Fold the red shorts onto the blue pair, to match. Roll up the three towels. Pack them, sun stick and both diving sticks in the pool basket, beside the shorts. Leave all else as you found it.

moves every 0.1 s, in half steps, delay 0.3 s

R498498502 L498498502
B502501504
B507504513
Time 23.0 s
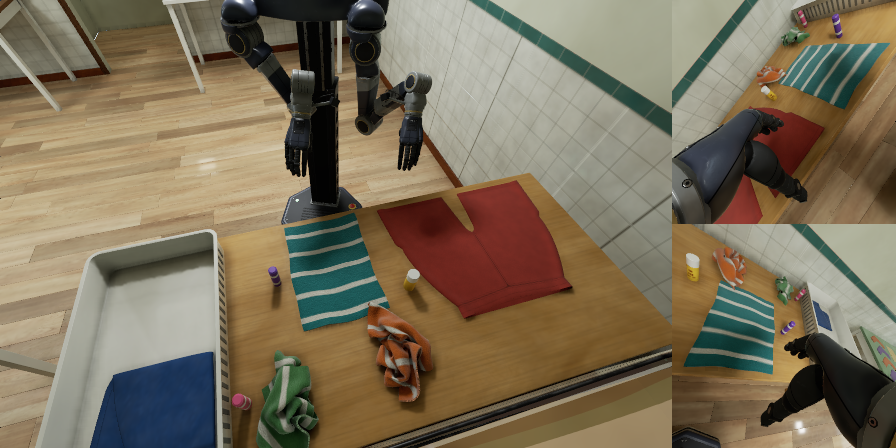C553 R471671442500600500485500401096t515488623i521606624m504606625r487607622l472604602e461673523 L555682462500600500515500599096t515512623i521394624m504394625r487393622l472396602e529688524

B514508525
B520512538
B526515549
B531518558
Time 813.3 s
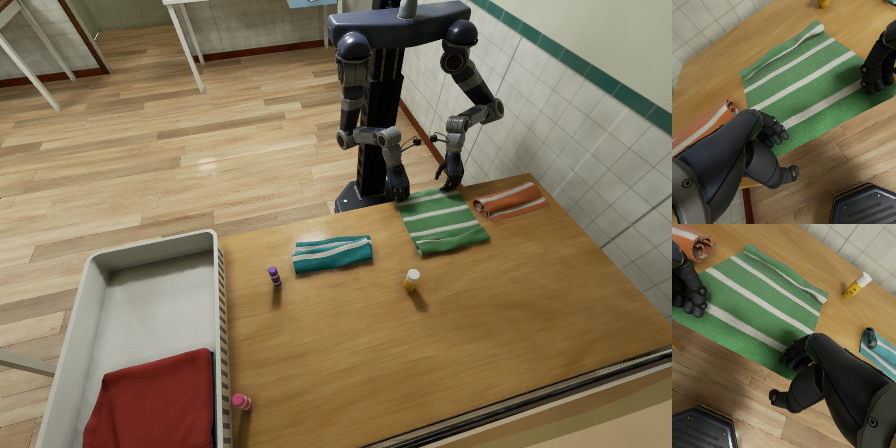C553 R562730463513598518527514405043t515517624i521575625m504576625r488577622l473578609e509717533 L605730474479597508474487596043t515483625i521424625m504424625r487424622l472422609e665695549

R498504502 Lm499501501r501501500
hold
L500502500
hold
Lr499499500
L498500502m500499500
Lm501499500
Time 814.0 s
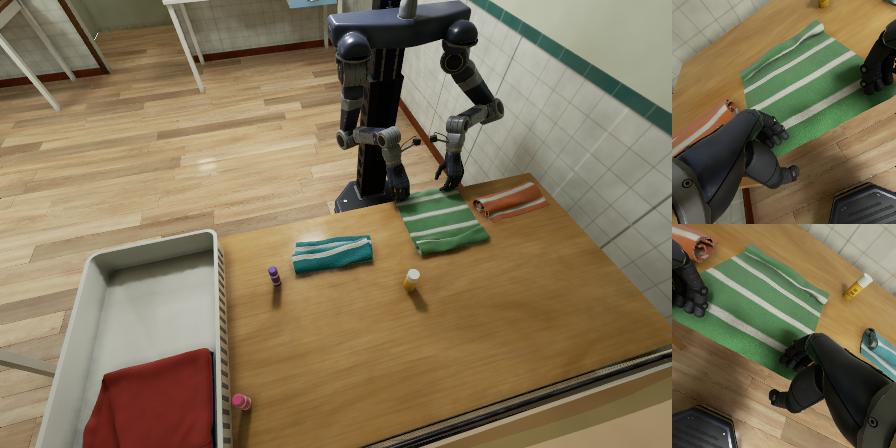C553 R562730463513598518527514405043t515517624i521575625m504576625r488577622l473578609e509717533 L605730474479597508474487596043t515483625i521424625m503425625r488425621l472422609e665695549

Rr500500499 Lm501499500e489512505
Le463536518
L498500500m500499501r500499501e443550529
Le435550529
Rr500500501 Le430548525
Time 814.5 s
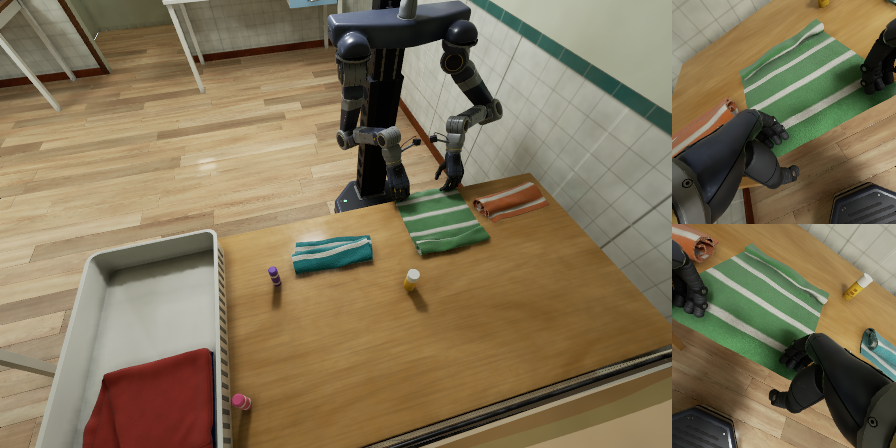C553 R562730463513598518527514405043t515517624i521575625m504576625r488576621l473578609e509717533 L605730474479597508474486596043t515483625i521424625m504425625r487424621l472422609e661698551

Lm500498500r500499500e427542524
Le427536522
Le426530518
Rm500502500 Le427526514
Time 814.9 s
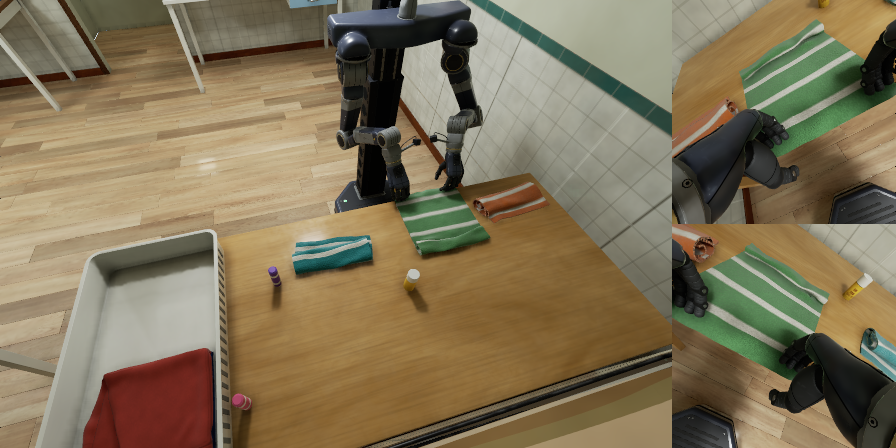C553 R562730463513598518527514405043t515517624i521575625m504576625r488576621l473578609e509717533 L605730474479597508474486596043t515483625i521424625m504425625r487424622l472422609e646709557

Le431520511
Le441514509
Rm500502501r500499500 Lr500499500e450508507
Le460506505
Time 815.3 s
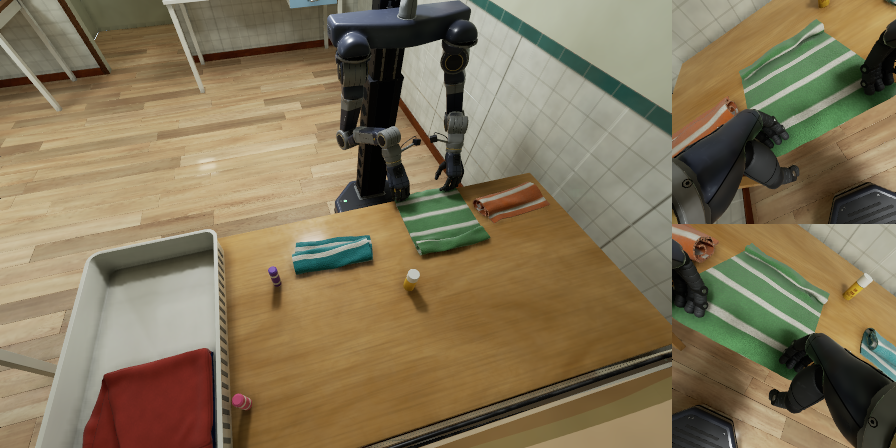C553 R562730463513598518527514405043t515517624i521575625m504576625r488576622l473578609e510717533 L605730474479597508474486596043t515483625i521424625m504424625r487424622l472422609e630715560

Le470504502
R498504502500502498500 L498500500498500498500e471502506
R497500505489502496500 L497496503487500497500
R495498507478502493500 L497494507476500493500
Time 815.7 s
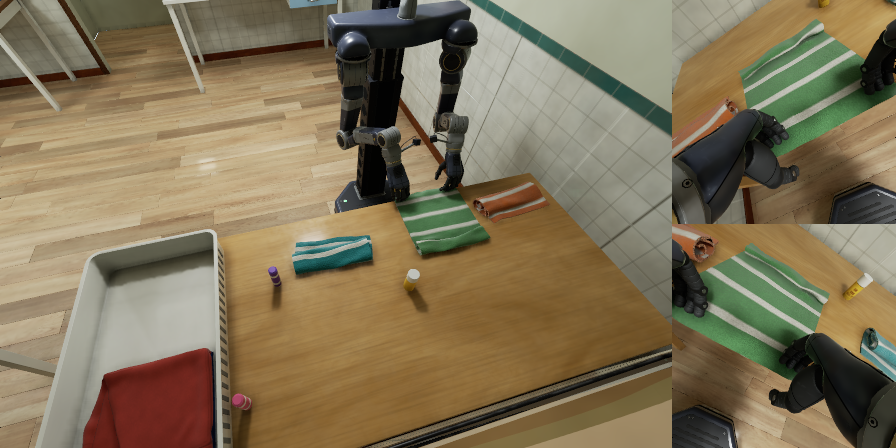C553 R562730463513598518527514405043t515517624i521575625m504576625r488576622l473578609e509717533 L605730474479597508474486596043t515483625i521424625m504424625r488424622l472422609e621716561

R496498509472502492500 L497494507472500492500m499499501e396486570
R497500507470502492500r500501500 L497498505469500490500m500501500
R501504504470500492500m500499500 L499506504469500490500r500501500
R499508504470500492500 L501508504470500492500
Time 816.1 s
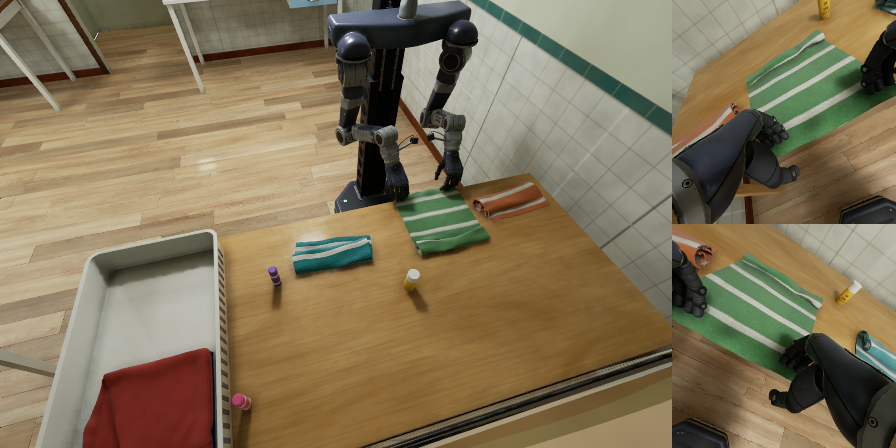C553 R562730463517598504526499403044t515517624i521575625m504577626r488575622l473578609e508716545 L604729475483598494474501596044t515483625i521424625m504423626r488423622l472422609e603715572

R499510504469500490500 L501508504470500492500e456464563
R499510504471500490500 L499510504470500492500e474468559
R500508502472500492500 L498510502470500492500e485470552
R500508500470500492500 L500508500470498492500e497476544
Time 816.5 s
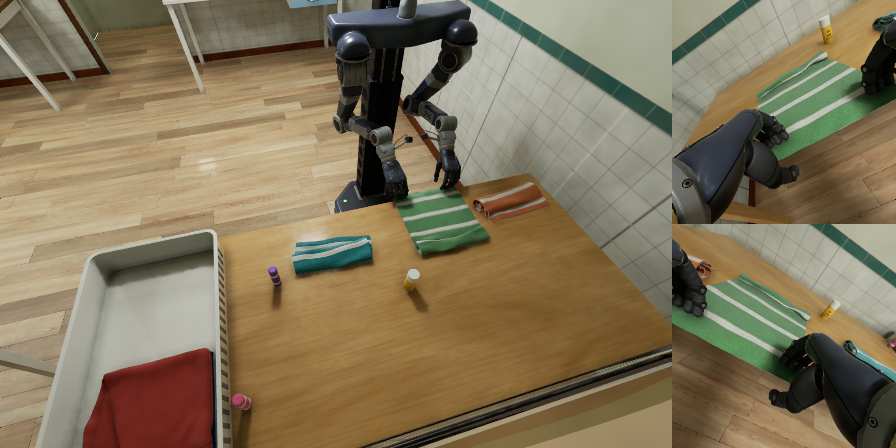C553 R562731463523595481525475406043t515517624i521575625m504576626r488576622l473578609e505711562 L605731474490595472475525594043t515483625i521424625m504424625r488424622l472422609e588707587

R500510500470502492500 L500508498470498492500
R502510498470502492500 L502510498470500492500
R503508495470500492500 L503508495470500492500
R503508493470500492500 L503508493472500492500
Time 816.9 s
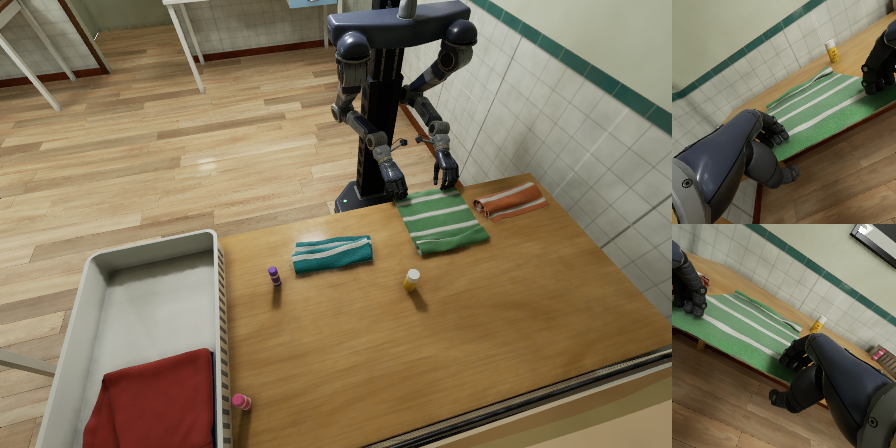C553 R562733462529587460523454414043t515517624i521575625m504576626r488576622l473578609e503705573 L605732474496587451477547585043t515483625i521424625m504424625r488424622l472422609e587702597

R503508493472500492500 L502508491474500491500
R504508491476500493500 L502508489476500493500
R503508487478500493500 L503508487476500495500
R503508485478500493500 L505508487478500494500
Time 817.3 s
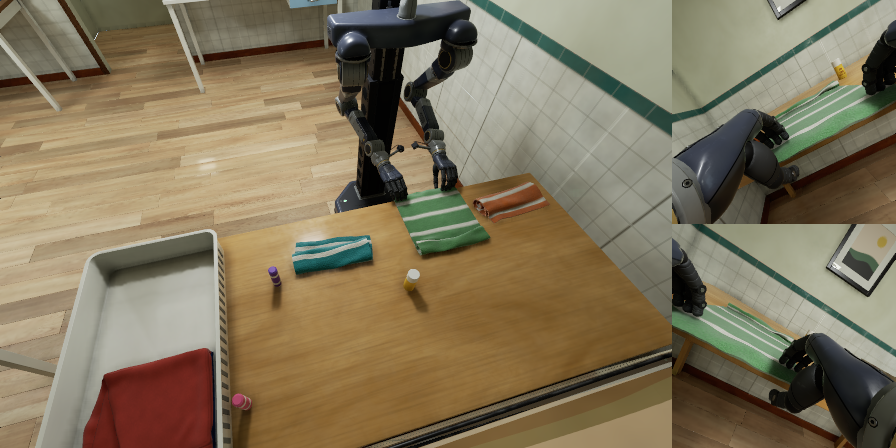C553 R563735460533574442519434427043t515517624i521575625m504576626r488576622l473578609e509702578 L605734472501574433481566573043t515483625i521424625m504424625r488424622l472422609e594702601

R502504491 L502504491487500497500
R500500498496500499500
hold
hold
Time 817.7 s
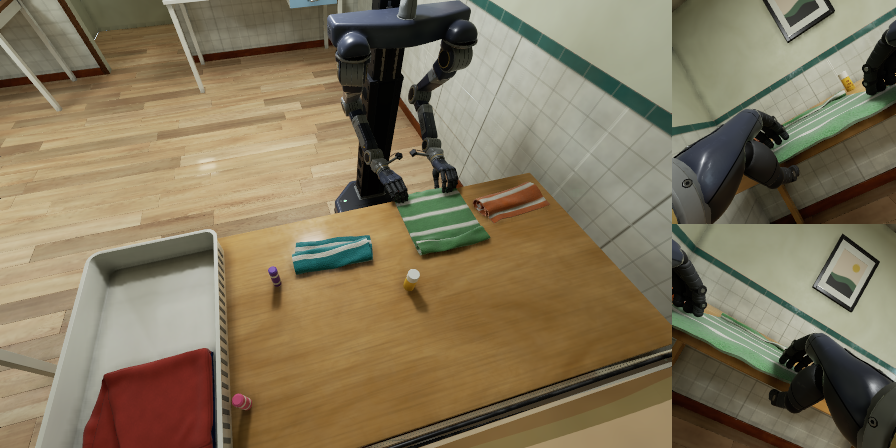C553 R564736457536564432516424437043t515517624i521575625m504576626r488576622l473578609e514703577 L606735469503564423483576562043t515483625i521424625m504424625r488424622l472422609e598704599

R500500500
L500500500
R502502500
R502502498 L502500498
hold
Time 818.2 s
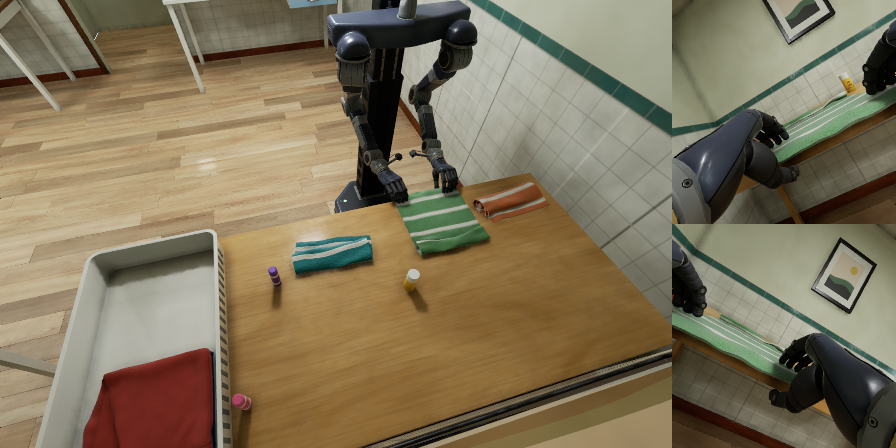C553 R564736457536564432516424437043t515517624i521575625m504576626r488576622l473578609e514703577 L606735469503564423483576562043t515483625i521424625m504424625r488424622l472422609e598704599

hold
L498500502
hold
R500496502500498500500t500505500i500496500m500494499r500495500l500495500 Lt500494500i500505500m500505500r500505500l500504500
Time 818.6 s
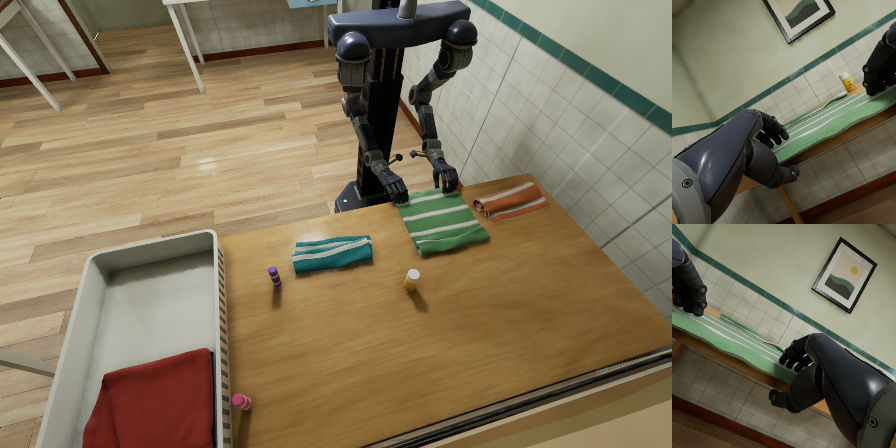C553 R564736457536564432516424437043t515517624i521575625m504576626r488576622l473578609e514703576 L607735468503564423483576562043t515483625i521424625m504424625r488424622l472422609e598705599

R500492500 L500498500
R500490500498498502500t500505500m500494500r500495500l500495500 L500498500498498500500t500495500i500505500m500505500r500505500l500504500
R500494502t500504500i500496500m500495500r500495500l500495500 L498496502t500495500i500505500m500505500r500505500l500505500
R498496502500500500500t500504500m500495500r500495500l500495500 L499496504500500500500t500495500i500505500m500505500r500505500l500505500
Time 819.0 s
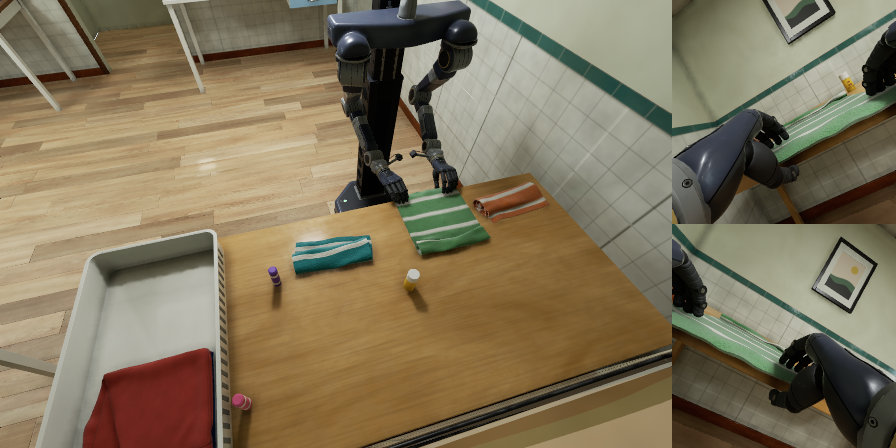C553 R564736457537564432517424437038t515520624i521573625m504573625r488574622l473575609e513703576 L606735468503564423483576562038t515480625i521427626m504427625r488427622l472424609e598705599

R499494504t500504500i500496501m500495500r500495500l500495500 L498494502t500495500i500505500m500505500r500505500l500505500
R499494504t500505500i500496500m500495500r500495500l500495500 L498494502t500495500i500506500m500505500r500505500l500505500
R498494502t500505500i500495500m500495500r500495500l500495500 L499494504t500495500i500506500m500505500r500505500l500505500
R498496502t500505500i500494500m500495500r500495500l500495500 L499494504t499495500i500506500m500505500r500505500l500505500
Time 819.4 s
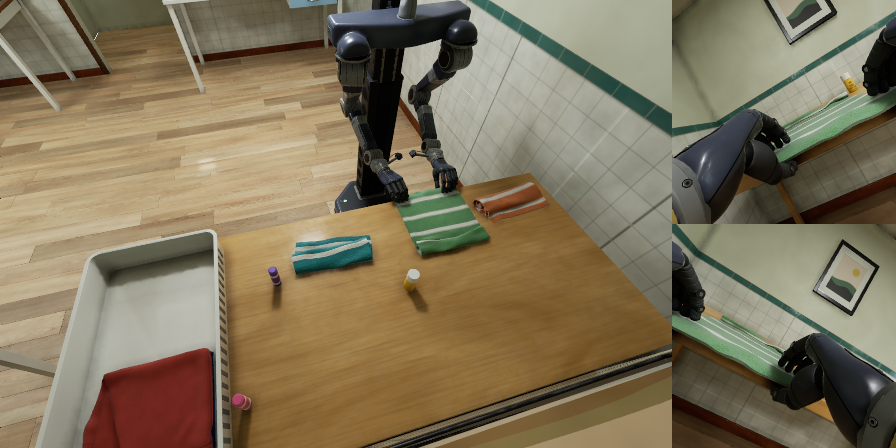C553 R564734457537564432518424438028t515525624i521569625m504566625r488567622l473569609e513703577 L606734469504563423483577562025t515474625i521433626m504433625r488433622l472430609e597704599

R499496504t500505500m500495500r500495500l500495500 L498494502t499495500i500506500m500505500r500506500l500506500
R499494504t500505500i500495500m500495500r500495500l500495500 L498494502t500495500i500506500m500505500r500506500l500506500
R499494504t500505500i500494500m500495500r500495500l500495500 L499494504t500494500i500506500m500506500r500506500l500506500
R499494504t499505500i500494500m500495500r500495500l500495500 L499496504t500494500i500506500m500506500r500506500l500506500
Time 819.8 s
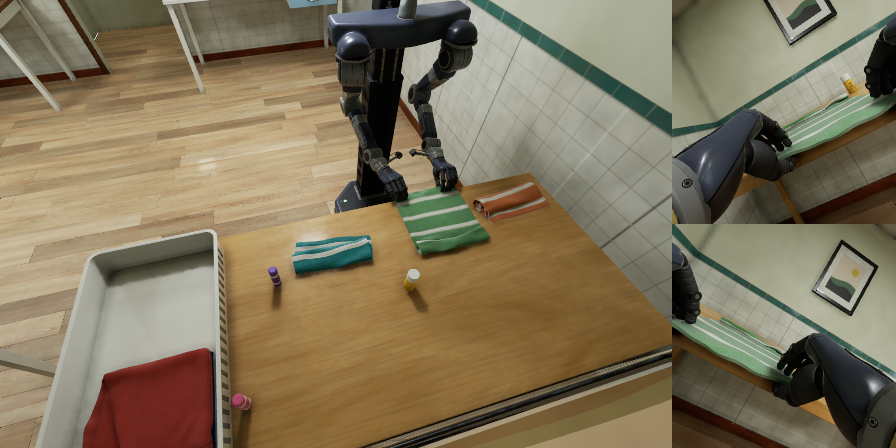C553 R564733457537564432518424438016t515531625i521563626m504560625r488561622l473563609e512703577 L606733469504563423483577562013t515468625i521440626m504439626r488439622l472436609e597704600

R499494504t499505500i500494500m500495500r500495500l500495500 L499496504t500494499i500507499m500506499r500506500l500506500
R499496504t500505500i500494500m500494500r500495500l500495500 L499496504t500492499i500508498m500507499r500506500l500506500
R499498504t500506499i500494499m500493499r500495500l500495500 L499496504t500494499m500507499r500505499l500506500
R500498502t500508499i500493498m500492498r500495500l500495500 Lt500495499i499504499m500508499
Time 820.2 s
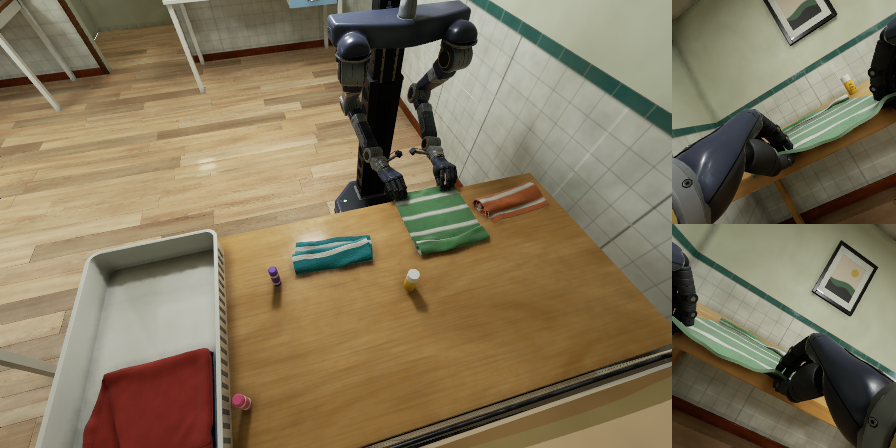C553 R563732458537564432518424438004t515536625i521556626m504555626r488555622l472556609e512702578 L606732470504563423483577562003t515464626i521445627m504445626r487447622l472444610e597703601

Rt501511497m500495497r500496500 L498500502t501483494i498511496m500506496
Rt502523492i498489496m501492496 Lt502471488i498517493m501509494r500501500
Rt504534485i497483493m501489494 Lt504462482i498522490m501511493
Rt504536483i498481492m501488494 Li496520491
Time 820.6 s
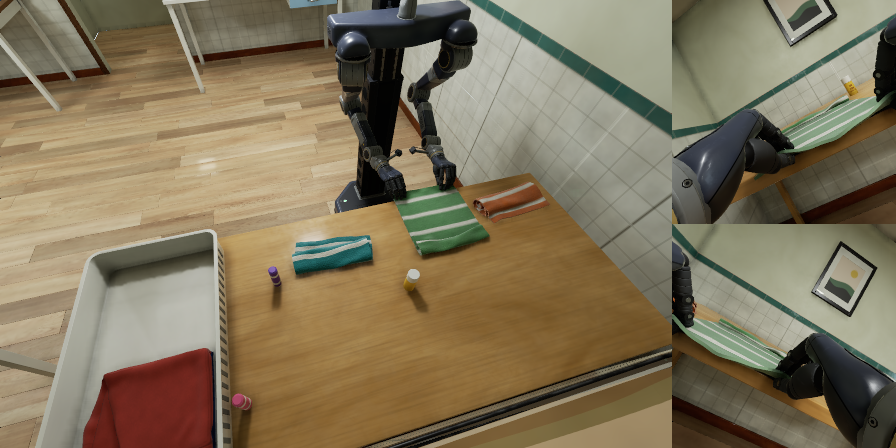C553 R563731459537564432518424438001t515536626i522552626m503553627r488549622l472550609e512702579 L606731470504563423483577562002t515465626i522447626m504448628r487452622l472451610e597703601

hold
Rt504535483m503487494
Ri497481491
Rt506535483
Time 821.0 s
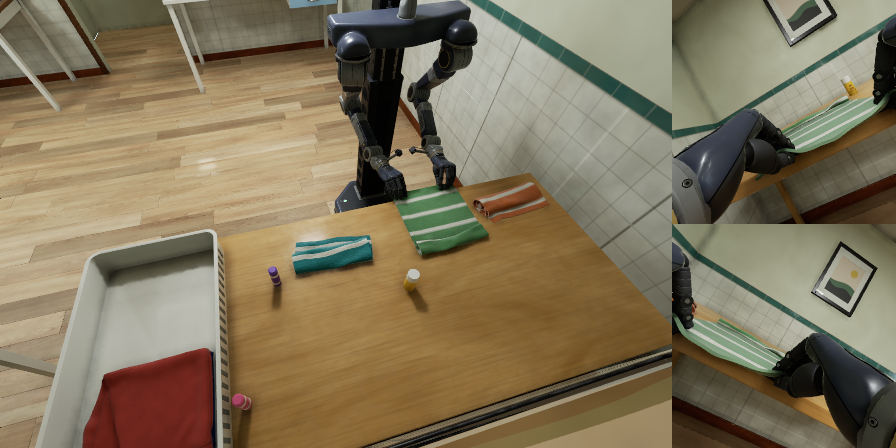C553 R563731459537563432518423438000t514539625i523550626m502553627r487547622l472549609e512702579 L606731471504563423483577562000t515462625i521448626m502448626r487453622l472451610e596703601

Rm500486493
hold
hold
R500494500 L502492498
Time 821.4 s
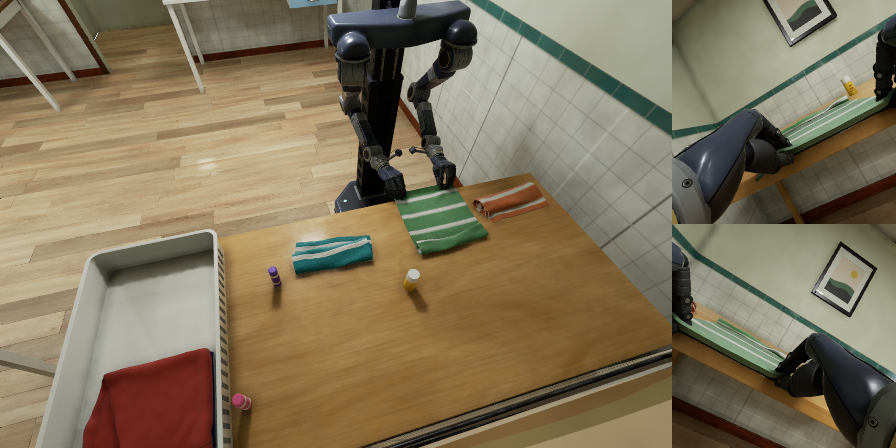C553 R563731459537564432518424438000t514539625i523550626m506554627r487548622l472549609e512702579 L606731471504563423483577562000t515462625i521448626m502448626r487453622l472451610e596703601

R500486498 L503482497
R501480496 L503476495
R501474494 L503474493502500500500
R502470491504500499500 L502470489504500501500
R504468489506500501500 L503468487505500503500
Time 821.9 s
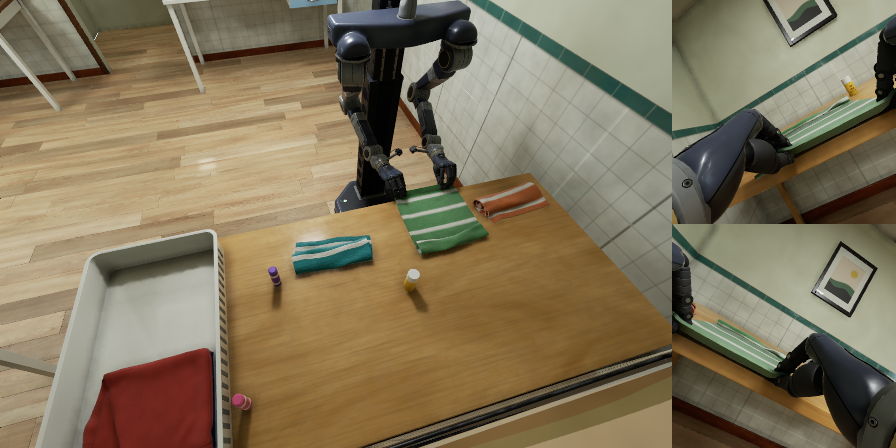C553 R563729458537564432518424438000t514539625i523550626m506554627r488547622l472549609e511702578 L606729470504563423483577562000t515462625i521448626m502448626r487453622l472451610e596703601

R503466485506500501500 L505466485507500503500
R504464483506500501500 L504464483506500501500
R504466483507500503500 L504464483506500501500
R504466481507500503500 L506466480507500503500
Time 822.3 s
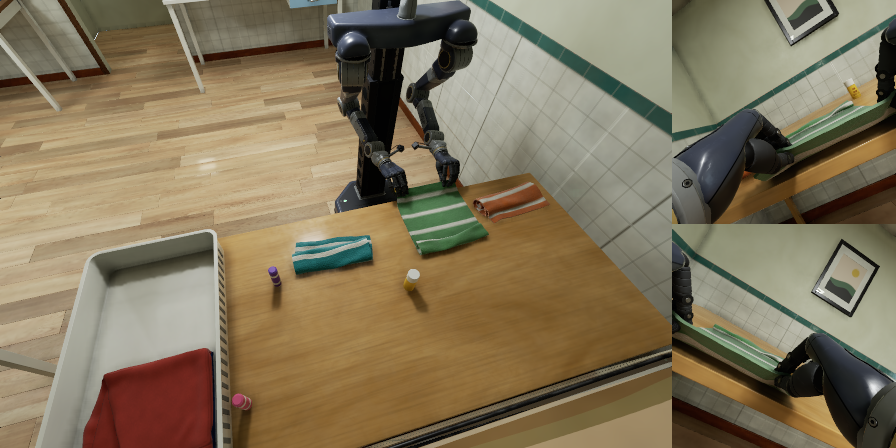C553 R564723456537566434518426435000t514539625i523550626m506554627r488547622l472549609e508704576 L607723467503566425482574565000t515462625i521448626m502448626r487453622l472451610e594704599

R506466478509500502500 L506466478509500502500
R506468478509500502500 L506468478509500502500
R505468476509500502500 L507466476509500504500
R507466474509500504500 L507466476509500504500
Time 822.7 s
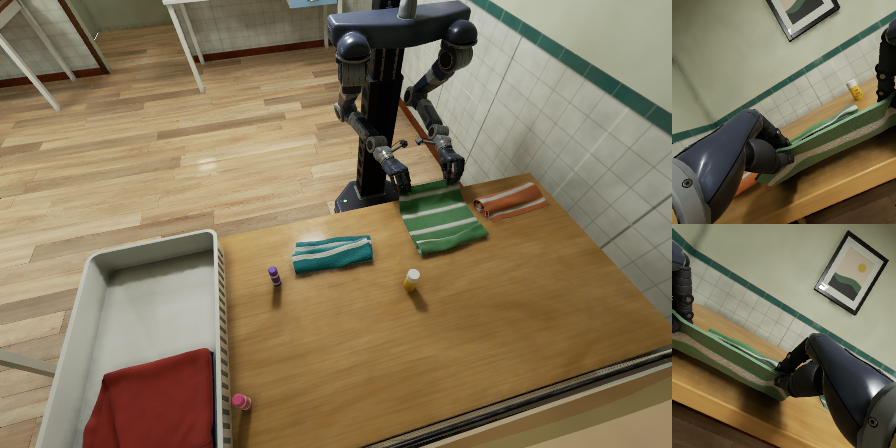C553 R565716452536570438519430431000t514539625i523550626m506554627r488547622l472549609e505708568 L608715463502570429481570569000t515462625i521448626m502448626r487453622l472451610e591706592

R509466474509500504500 L509468474509500502500
R509470476509500502500 L509470474509500502500
R505480485506500501500 L505480487506500501500
hold
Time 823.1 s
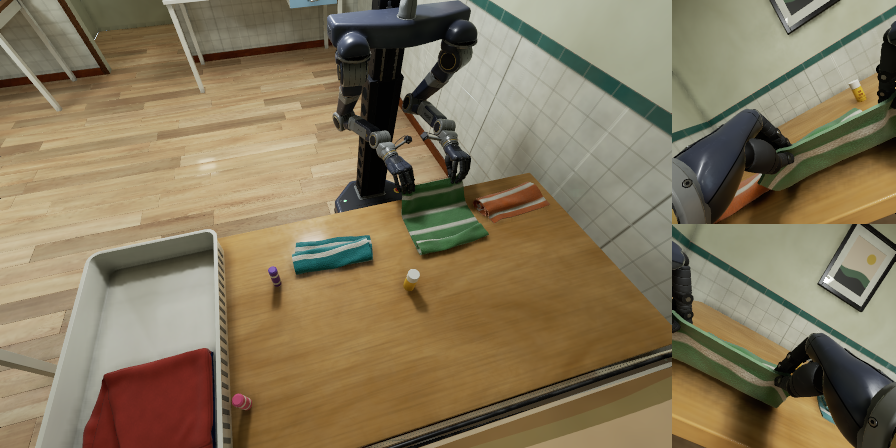C553 R567709446534575443521436426000t514539625i523550626m506554627r488547622l472549609e506713555 L609708458500575434479564574000t515462625i521448626m502448626r487453622l472451610e592710582

L498498502
hold
hold
hold
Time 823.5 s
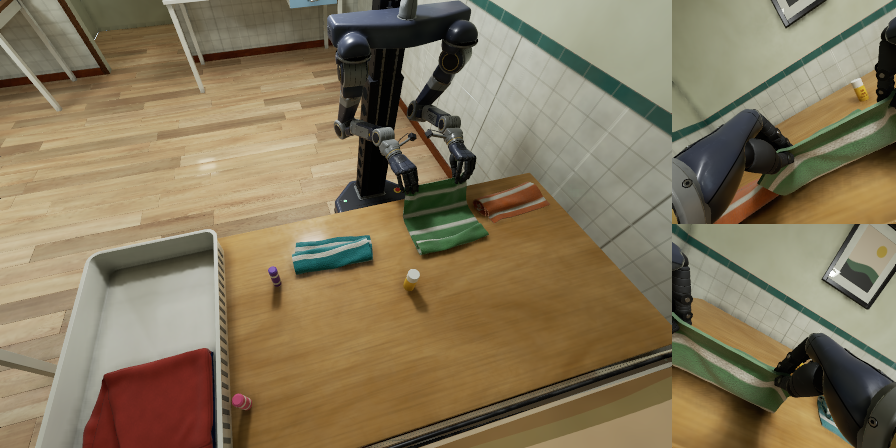C553 R568706443533578447521439424000t514539625i523550626m506554627r488547622l472549609e506715550 L610705455500578437479561576000t515462625i521448626m502448626r487453622l472451610e595712578

hold
R498498502
hold
hold
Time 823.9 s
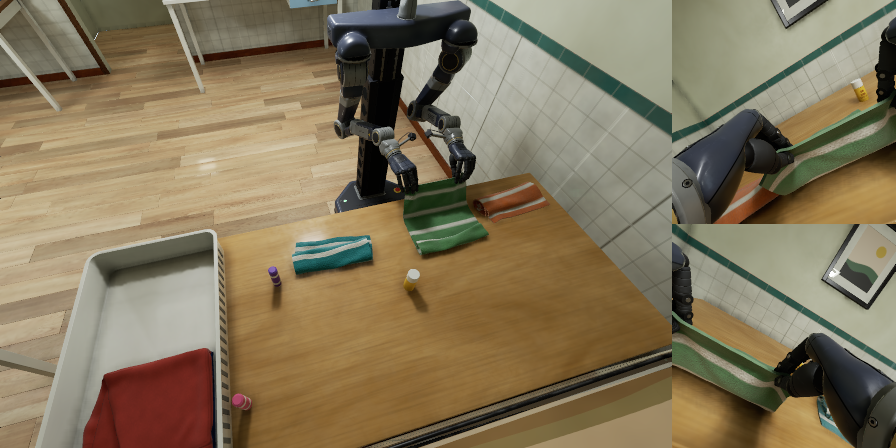C553 R568706443533578446521439424000t514539625i523550626m506554627r488547622l472549609e507715550 L610705455500578437479562576000t515462625i521448626m502448626r487453622l472451610e595713577

R498500502
hold
B503500500
B513500501
B526500501
B539500502
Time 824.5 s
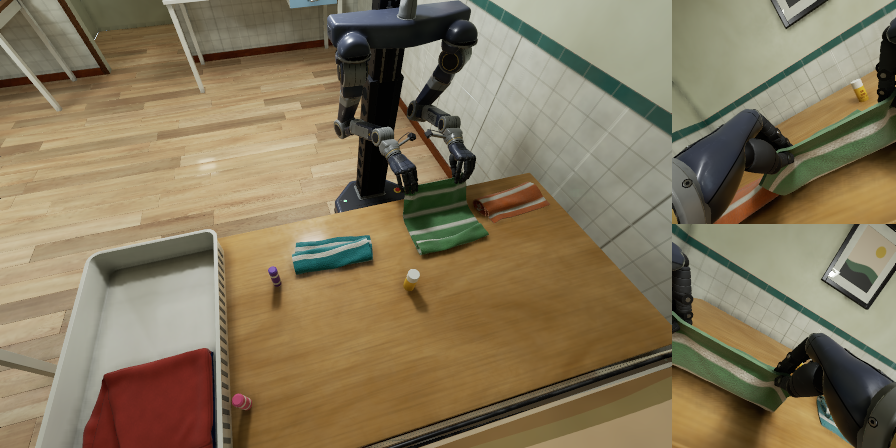C553 R567705443533577446521438424000t514539625i523550626m506554627r488547622l472549609e507715550 L610705454500578437479562576000t515462625i521448626m502448626r487453622l472451610e595712577

B548501502
B552501502
B552500502
B549500503
